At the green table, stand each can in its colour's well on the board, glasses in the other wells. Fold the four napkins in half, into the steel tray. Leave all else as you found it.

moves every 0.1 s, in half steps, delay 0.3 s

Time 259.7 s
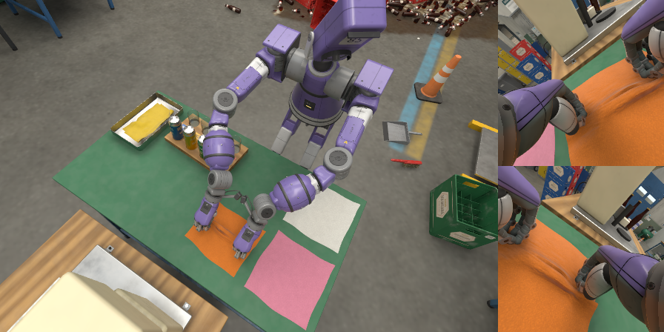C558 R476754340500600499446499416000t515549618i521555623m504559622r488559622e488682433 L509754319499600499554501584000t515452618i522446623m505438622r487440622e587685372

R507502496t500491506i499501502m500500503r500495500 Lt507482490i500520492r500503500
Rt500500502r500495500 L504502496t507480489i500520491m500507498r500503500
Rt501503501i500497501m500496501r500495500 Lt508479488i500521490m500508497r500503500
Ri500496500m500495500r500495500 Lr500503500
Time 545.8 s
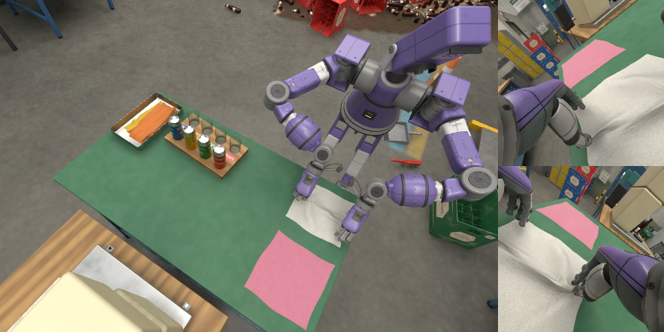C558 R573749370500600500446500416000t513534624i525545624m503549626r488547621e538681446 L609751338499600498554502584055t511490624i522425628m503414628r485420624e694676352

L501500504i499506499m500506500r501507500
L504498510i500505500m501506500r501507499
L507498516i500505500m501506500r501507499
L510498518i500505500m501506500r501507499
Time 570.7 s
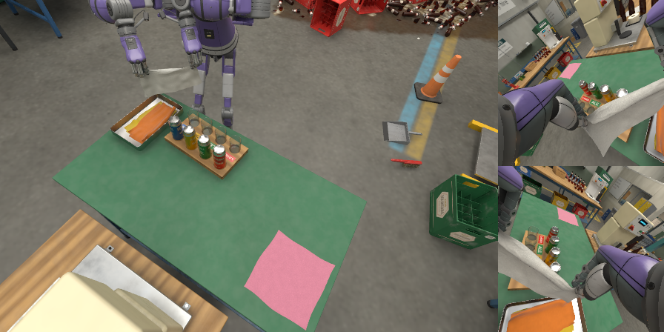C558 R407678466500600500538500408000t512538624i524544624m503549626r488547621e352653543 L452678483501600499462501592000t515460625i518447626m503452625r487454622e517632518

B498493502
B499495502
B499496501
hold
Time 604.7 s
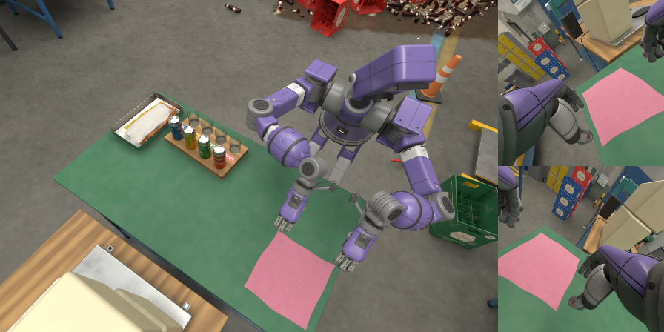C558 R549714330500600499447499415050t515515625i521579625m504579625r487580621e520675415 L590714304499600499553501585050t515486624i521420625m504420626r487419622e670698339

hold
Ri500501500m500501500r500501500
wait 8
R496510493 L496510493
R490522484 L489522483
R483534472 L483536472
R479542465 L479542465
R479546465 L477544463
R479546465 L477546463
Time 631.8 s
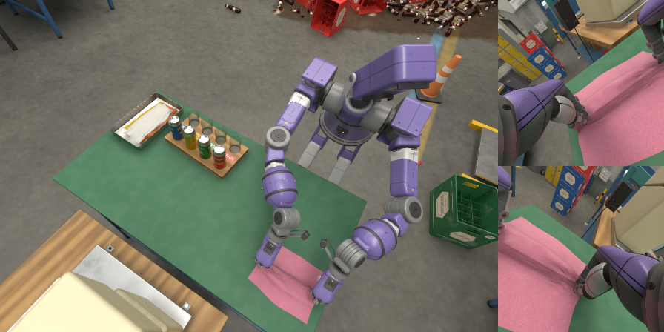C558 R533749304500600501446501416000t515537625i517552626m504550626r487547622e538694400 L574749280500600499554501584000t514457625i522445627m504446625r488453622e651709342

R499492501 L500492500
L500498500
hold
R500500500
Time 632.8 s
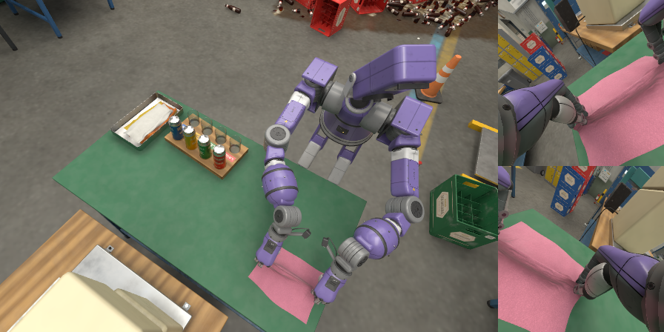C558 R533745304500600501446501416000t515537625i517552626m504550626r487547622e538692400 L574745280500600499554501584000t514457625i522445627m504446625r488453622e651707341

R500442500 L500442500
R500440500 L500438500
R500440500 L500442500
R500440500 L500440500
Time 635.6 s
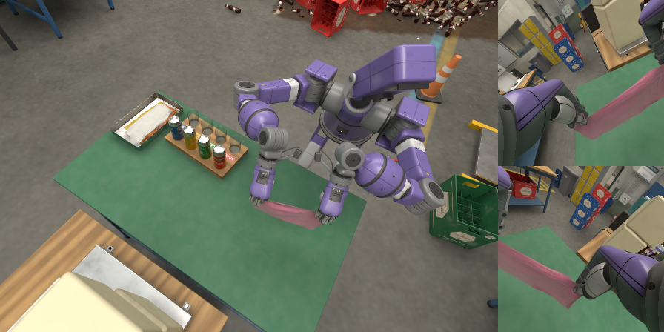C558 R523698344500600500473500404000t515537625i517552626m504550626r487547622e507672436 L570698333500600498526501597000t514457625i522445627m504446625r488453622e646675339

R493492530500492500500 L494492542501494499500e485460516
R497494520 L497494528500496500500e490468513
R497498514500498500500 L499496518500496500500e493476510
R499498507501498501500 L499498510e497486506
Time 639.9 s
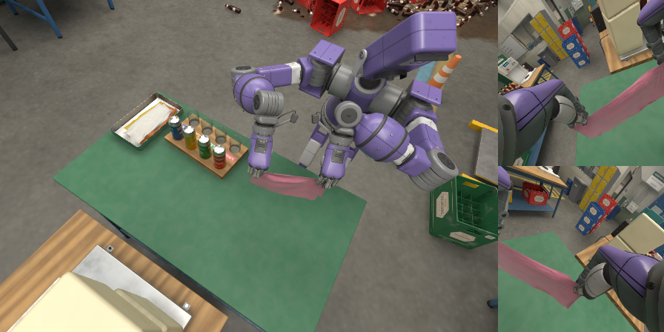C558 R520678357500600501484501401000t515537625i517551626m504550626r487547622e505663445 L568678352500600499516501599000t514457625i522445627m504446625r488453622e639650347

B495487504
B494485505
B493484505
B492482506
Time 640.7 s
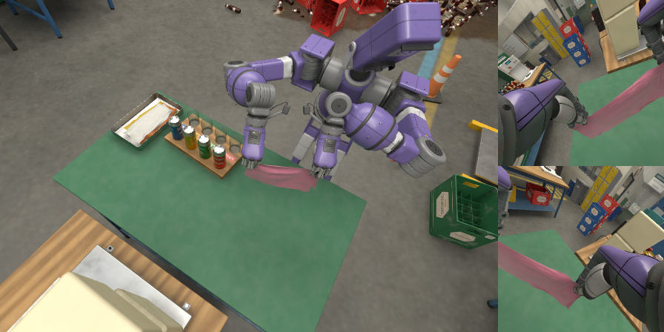C558 R515678365500600501486501401000t515537625i517551626m504550626r487547622e498663452 L563678361500600499513501599000t514457625i522445627m504446625r488453622e634650358

B490475509
B489473509
B488471509
B488471510
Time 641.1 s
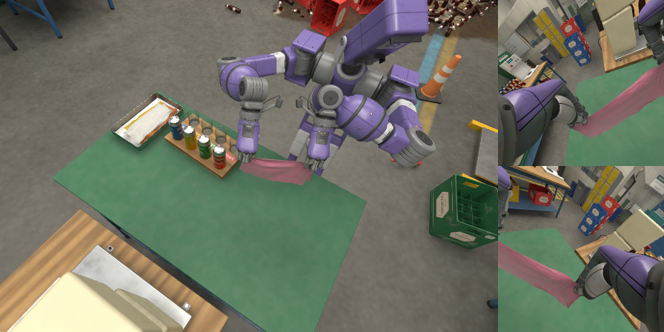C558 R511678371500600501489501401000t515537625i517551626m504550626r487547622e492663457 L559678368500600499511501599000t514457625i522445627m504446625r488453622e630650366

B488470510
L501500499 B487469510
B487468511
B487466511
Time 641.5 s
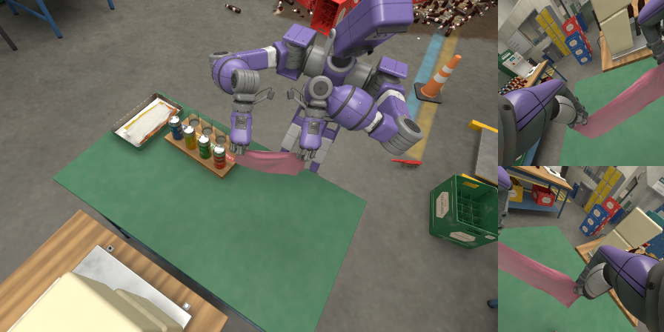C558 R506678379500600501492501400000t515537625i517551626m504550626r487547622e485663464 L554678377500600499508501600000t514457625i522445627m504446625r488453622e625650377

B486465512
B485464512
B485464512
B485463512
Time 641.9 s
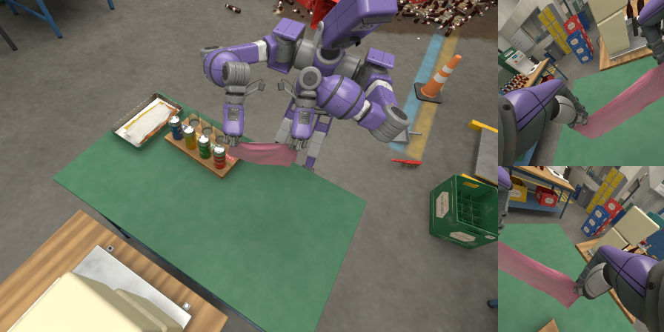C558 R499678387500600501495501400000t515537625i517551626m504550626r487547622e475663471 L547678387500600499505501600000t514457625i522445627m504446625r488453622e619650389

B484462513
B484461513
B485461513
B484460513
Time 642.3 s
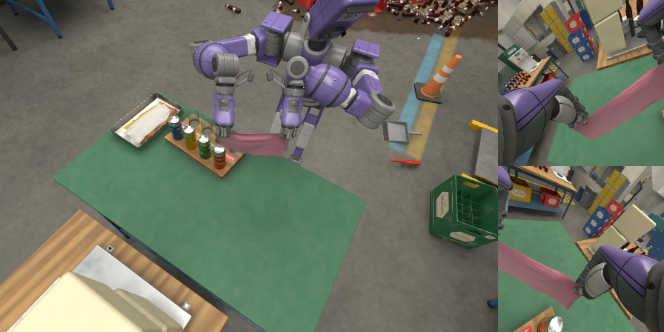C558 R492678396499600501499501400000t515537625i517551626m504550626r487547622e465663480 L540678398500600499501501600000t514457625i522445627m504446625r488453622e611650402

B484460513
B484460513
B484459514
B483459514
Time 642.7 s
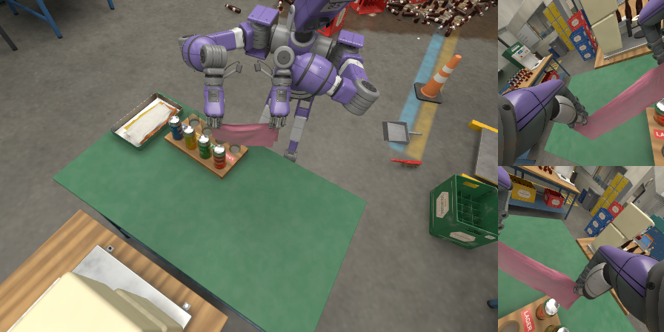C558 R483678406500600501503501400000t515537625i517551626m504550626r487547622e453663488 L531678409500600499497501600000t514456625i522445627m504446625r488453622e602650417

B483459514
B483459513
B484459513
B483458514
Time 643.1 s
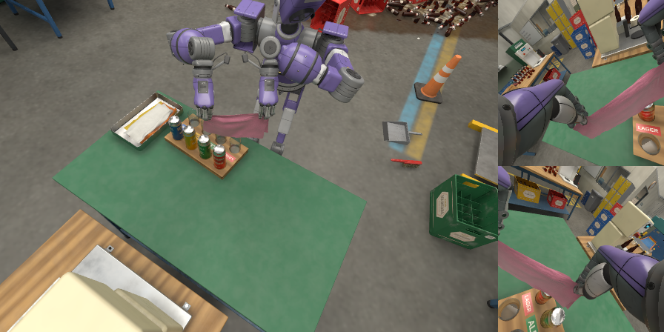C558 R474678415500600501507501400000t515537625i517551626m504550626r487547622e440663496 L522678421500600499493501600000t514456625i522445627m504446625r488453622e593650431

B483459514
B484460513
B484459514
B484460513
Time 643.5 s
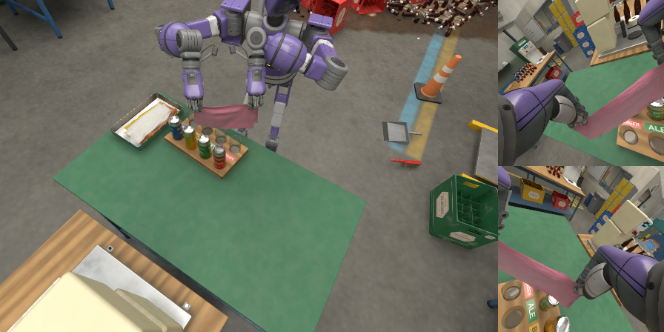C558 R464678424500600501511501401000t515537625i517551626m504550626r487547622e427663504 L512678432500600499489501599000t514456625i522445627m504446625r488453622e582650445

B484460513
B484461513
B484462513
B485462513
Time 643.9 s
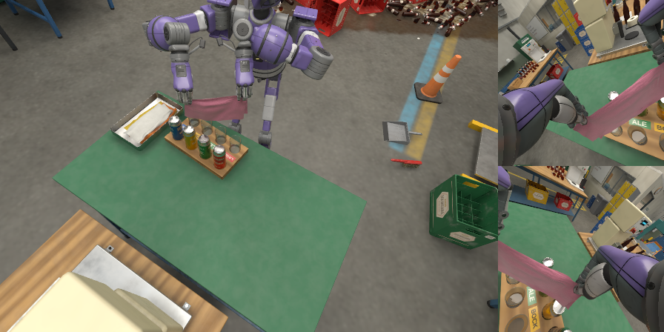C558 R454678433499600501515501401000t515537625i517551626m504550626r487547622e414663511 L501678443500600499485501599000t514456625i522445627m504446625r488453622e571650459

B485463512
B485463512
B485463512
B486464512
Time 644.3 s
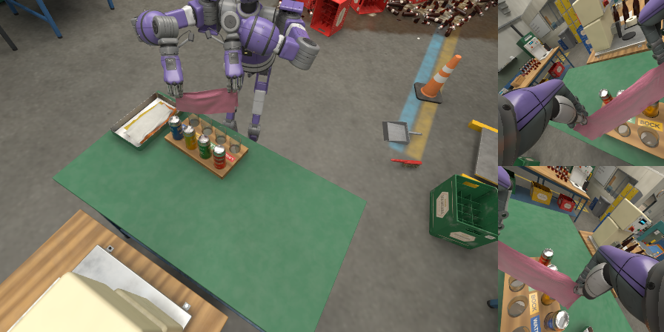C558 R445678441499600501519501402000t515537625i517551626m504550626r487547622e402663517 L492678452500600499481501598000t514456625i522445627m504446625r488453622e560650471

B486466511
B486467511
B487469511
B488469510
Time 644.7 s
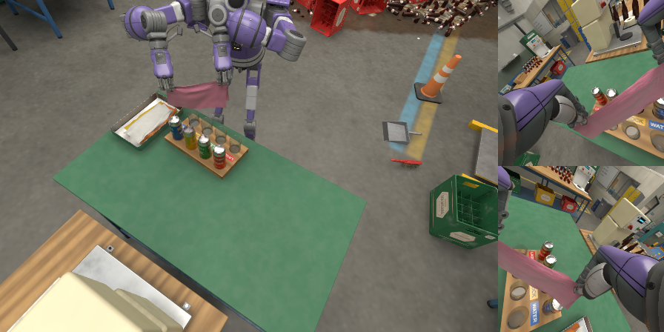C558 R435678448499600501522501403000t515537625i517551626m504550626r487547622e389663523 L481678461501600499477501597000t514456625i522445627m504446625r488453622e550650482

B488470510
B488471510
B489473509
B490474508
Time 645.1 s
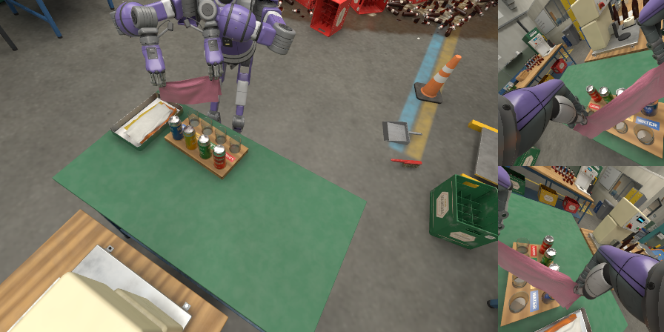C558 R427678454499600501525501403000t515537625i517551626m504550626r487547622e378663527 L473678468500600499474501597000t514456625i522445627m504446625r488453622e540650492

B490475508
B490477508
B491479507
B492479507
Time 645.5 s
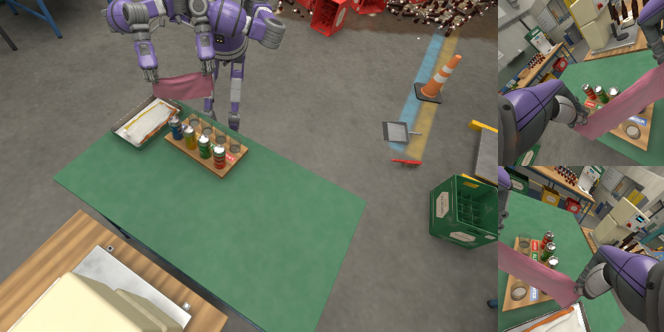C558 R420678458499600501528501404000t515537625i517551626m504550626r487547622e369663531 L465678474501600499472501596000t514456625i522445627m504446625r488453622e531650500

B492481506
B493483506
B494485505
B494486505
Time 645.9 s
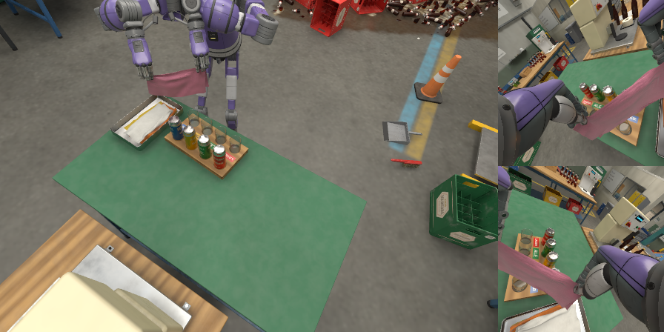C558 R414678462499600501530501405000t515537625i517551626m504550626r487547622e361663533 L459678479501600499470501595000t514456625i522445627m504446625r488453622e524650506

B494487504
B495489504
B496491503
B497492503
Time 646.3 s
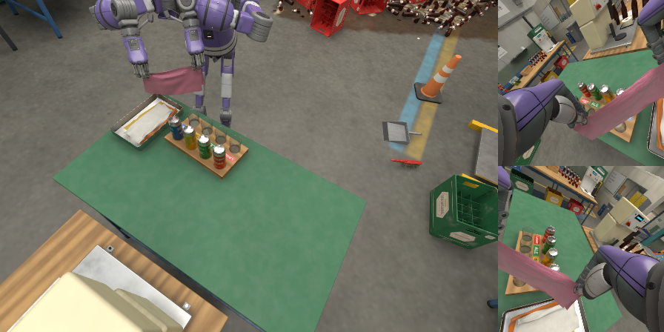C558 R410678465499600501532501405000t515537625i517551626m504550626r487547622e355663535 L454678482501600499468501595000t514456625i522445627m504446625r488453622e519650511

R501500499 B498494502
B499496501
B499498501
hold
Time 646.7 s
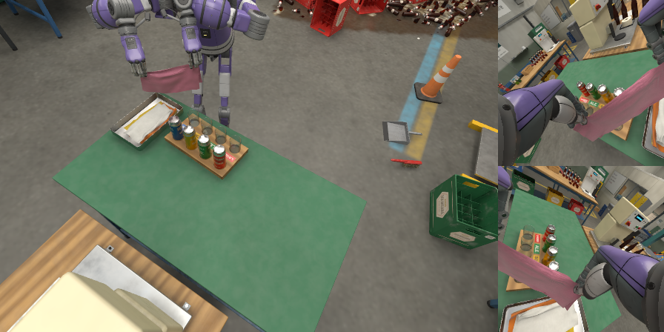C558 R407678466499600501533501405000t515537625i517551626m504550626r487547622e352663536 L452678484501600499467501594000t514456625i522445627m504446625r488453622e516650514

B500498502
B500495503
B499492506
B499489509
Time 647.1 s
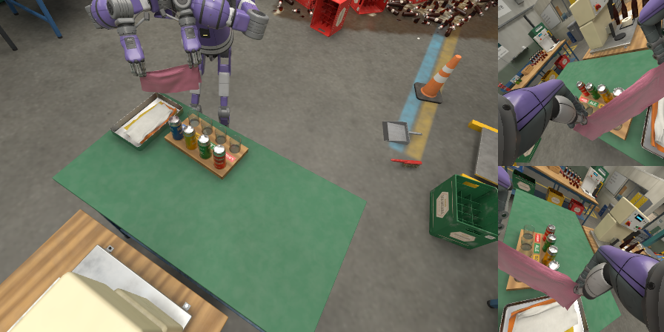C558 R407678466499600501533501406000t515537625i517551626m504550626r487547622e351663536 L451678484501600499467501594000t514456625i522445627m504446625r488453622e515650514

B499486511
B498484513
B498481516
B498479518
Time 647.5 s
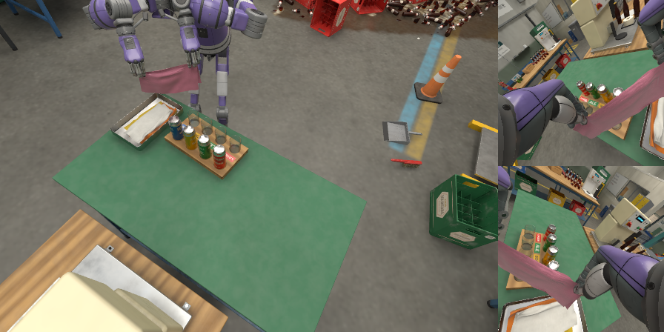C558 R406678466499600501535501406000t515537625i517551626m504550626r487547622e349663535 L450678485501600499465501594000t514456625i522445627m504446625r488453622e514650516

B498476520
B498474521
B498472523
B497470525
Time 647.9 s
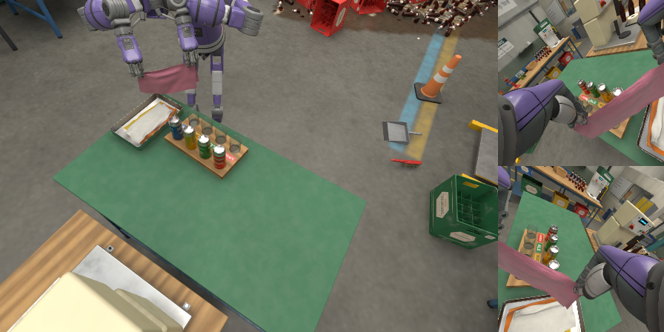C558 R404678465499600501539501408000t515537625i517551626m504550626r487547622e345663531 L448678486501600499460501592000t514456625i522445627m504446625r488453622e510650520

B497468526
B497466528
B497464529
B497463530
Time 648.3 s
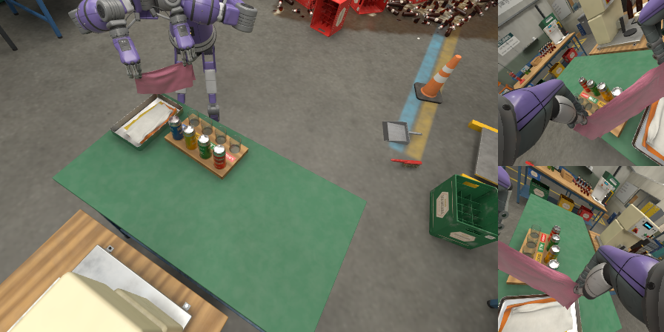C558 R402678463499600501546501411000t515537625i517551626m504550626r487547622e338663525 L444678488501600499454501589000t514456625i522445627m504446625r488453622e504650526

B498462531
B498462532
B497462532
B497461532
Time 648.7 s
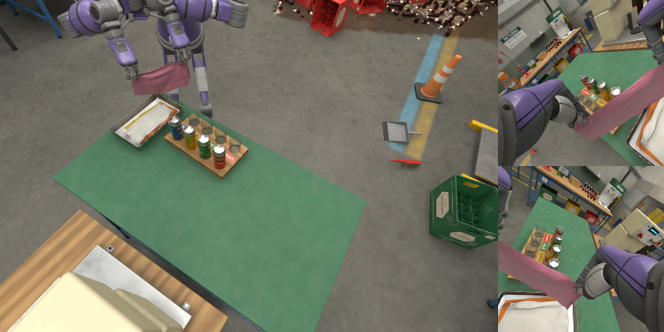C558 R399678461499600500554501416000t515537625i517551626m504550626r487547622e330663518 L439678489501600499446501584000t514456625i522445627m504446625r488453622e495650532

B497460533
B497460533
B497460533
B497460532
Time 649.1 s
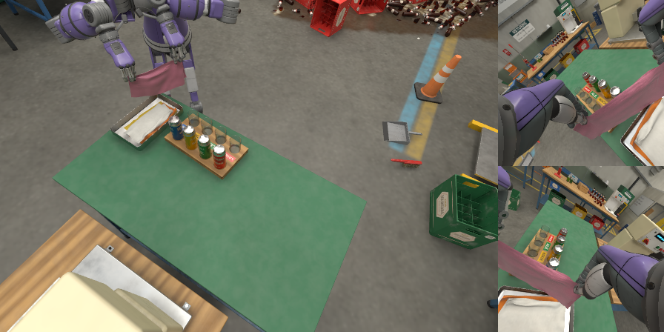C558 R397678459499600500562501421000t515537625i517551626m504550626r487547622e323663508 L433678490501600499438501579000t514456625i522445627m504446625r488453622e485650539

B497462531
B497463531
B497464530
B497464529
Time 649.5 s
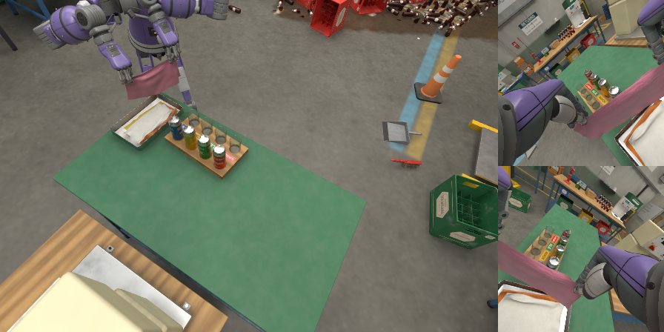C558 R395678456499600500569501428000t515537625i517551626m504550626r487547622e316663498 L428678491501600499431501572000t514456625i522445627m504446625r488453622e475650544

B497466528
B498469526
B498470525
B498472523
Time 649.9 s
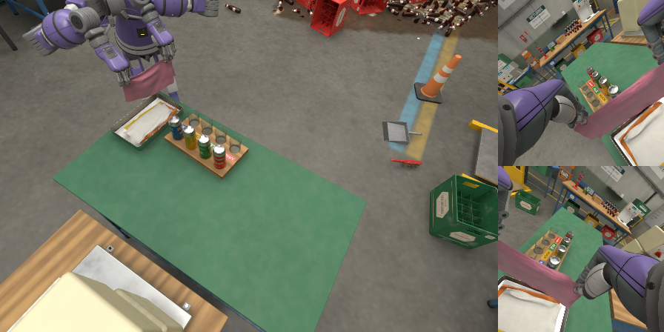C558 R393678453499600500575501434000t515537625i517551626m504550626r487547622e311663487 L422678491501600499424501565000t515456625i522445627m504446625r488453622e464650548

B498474521
B498476519
B498479517
B498482515
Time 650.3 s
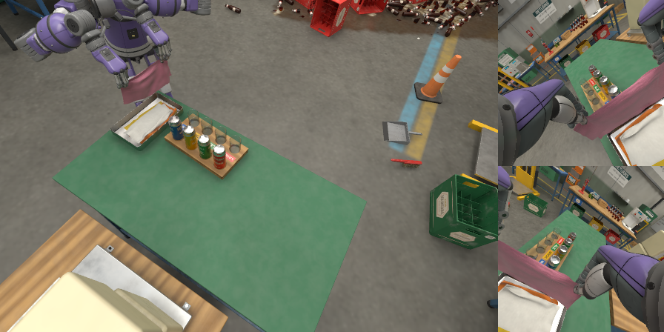C558 R392678451499600500580501440000t515537625i517551626m504550626r487547622e307663479 L419678490501600500420501560000t515456625i522445627m504446625r488453622e456650551

B498485514
B499487511
B499490508
B499492506
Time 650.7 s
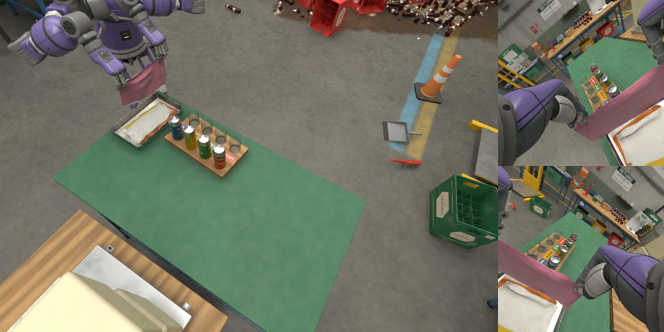C558 R391678449499600500583501444000t515537625i517551626m504550626r487547622e305663472 L416678490501600500417501556000t515456625i522445627m504446625r488453622e449650552

B499496504
hold
hold
hold
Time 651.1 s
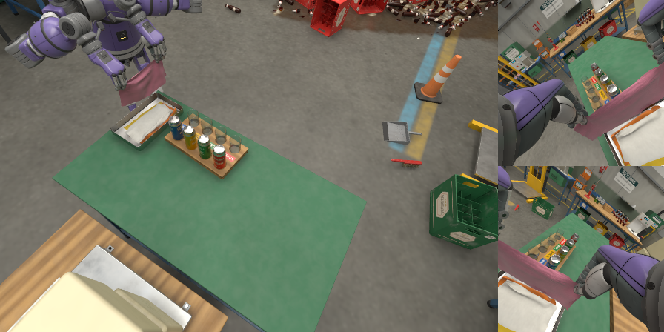C558 R390678448499600500584501446000t515537625i517551626m504550626r487547622e304663469 L414678490501600500416501554000t515456625i522445627m504446625r488453622e446650553

hold
hold
hold
hold
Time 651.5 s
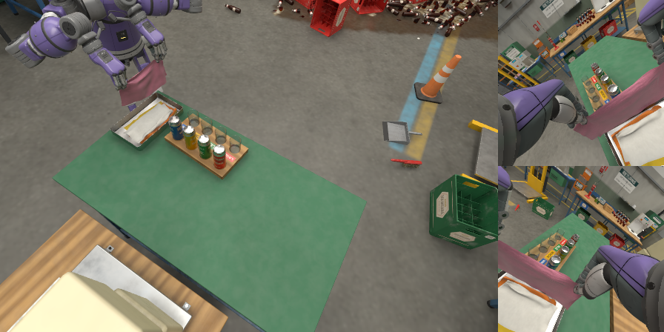C558 R391678448499600500584501446000t515537625i517551626m504550626r487547622e304663469 L414678490501600500416501553000t515456625i522445627m504446625r488453622e446650553

hold
R493504501 L493504501
R484510504 L486508506e499490501
R477514509 L479514507e497480503
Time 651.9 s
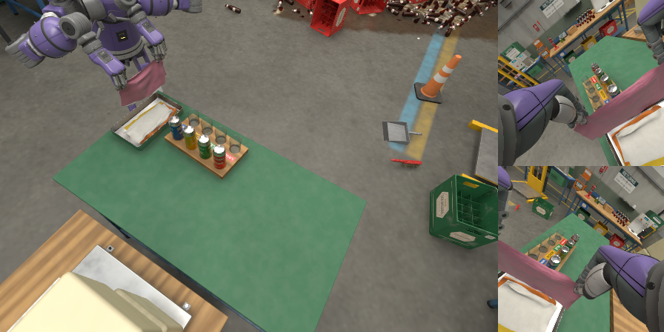C558 R391678448499600500584501446000t515537625i517551626m504550626r487547622e304663469 L414678490501600500416501553000t515456625i522445627m504446625r488453622e446650553

R473516510 L475516509500502500500e494478503
R466520511500502500500 L469520511e492478500
R462526513 L465524513e490476499
R460526514 L462524513501502501500e486478494
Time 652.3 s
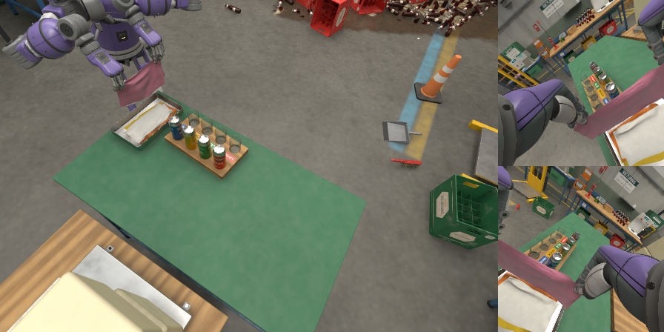C558 R387680450499600500584501446000t515537625i517551626m504550626r487547622e301664469 L411680491501600499416501554000t515456625i522445627m504446625r488453622e445648553

R458524514500502500500 L462524513e486478494
R460528514 L462528513500502500500e483480492
R462526513 L463526511e480476492
R462530513501502501500 L466530511500502500500e477474492
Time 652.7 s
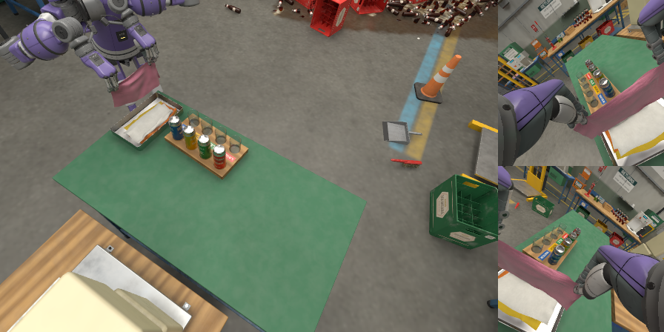C558 R379685453499600500584501445000t515537625i517551626m504550626r487547622e291667470 L403685494501600500416501555000t515456625i522445627m504446625r488453622e443643553

R465532513 L469532511e477476492
R470536510 L472536511501502501500e477484489
R473542510 L475540509e482498485
R480544509 L479542507e487512482
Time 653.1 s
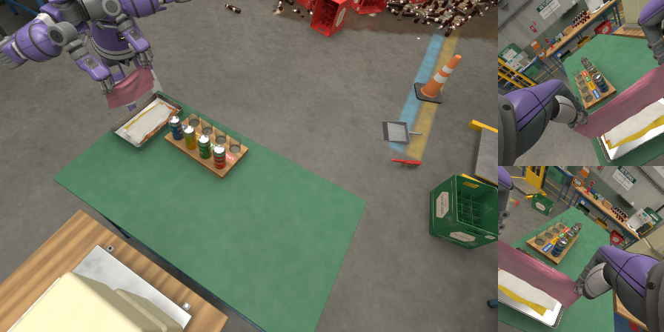C558 R370691456499600500583501444000t515537625i517551626m504550626r487547622e281670473 L395692497501600499417501556000t515456625i522445627m504446625r488453622e439638551

R484548507 L484548507
R490546504 L490548504
R492546503 L493546501
R494542503 L494542503
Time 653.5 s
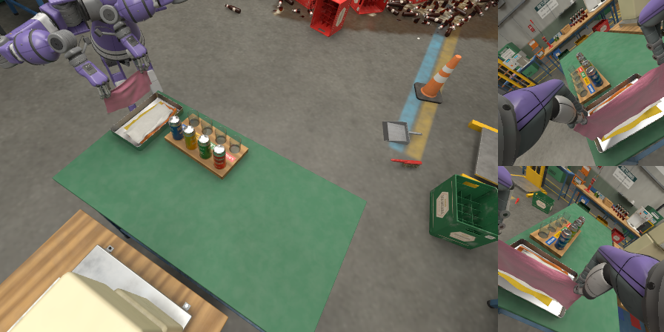C558 R365701458499600500583501444000t515537625i517551626m504550626r487547622e273672477 L390701499501600500417501556000t515456625i522445627m504446625r488453622e435637548

R496536501 L497536503
R499524501 L499524501
R499516501 L499516501
R500510500 L499508501
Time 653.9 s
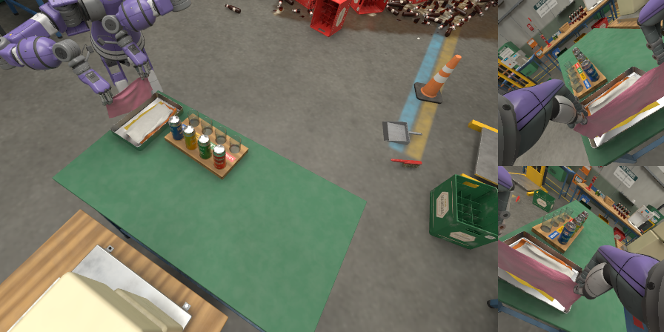C558 R363710459499600500583501444000t515537625i517551626m504550626r487547622e270675479 L389711499501600500418500557000t515456625i522445627m504446625r488453622e434643544

R500504500
hold
hold
hold
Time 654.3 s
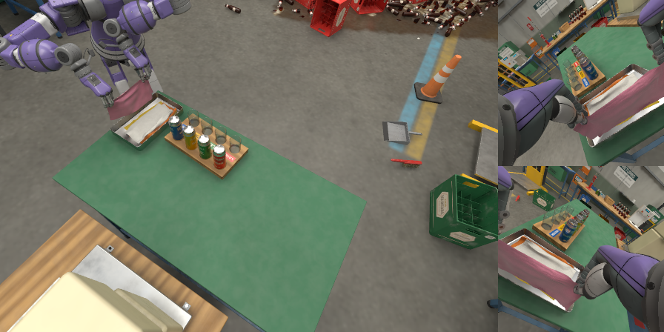C558 R363714459499600500583501444000t515537625i517551626m504550626r487547622e269676480 L388714500500600500417500556000t515456625i522445627m504446625r488453622e434645543

hold
hold
hold
hold
hold
